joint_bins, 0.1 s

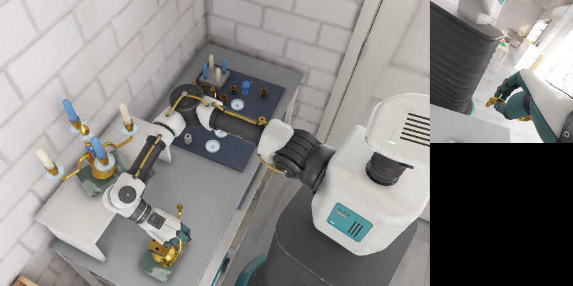R joints -9 85 103 139 -88 -85, 274 -361 234, -21 28 -93, -8 95 31, 4, tips 15 37 124, 23 57 125, 6 57 125, -11 43 56, -22 42 51. Torso joints 458. Base. Camera 527 -24 1272, -44 -37 -82, -63 78 -1

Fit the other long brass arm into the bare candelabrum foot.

127 130 128 129 129 127 0 128 128 128 128 128 128 128 128 128 128 128 128 128 128 128 128 137 128 132
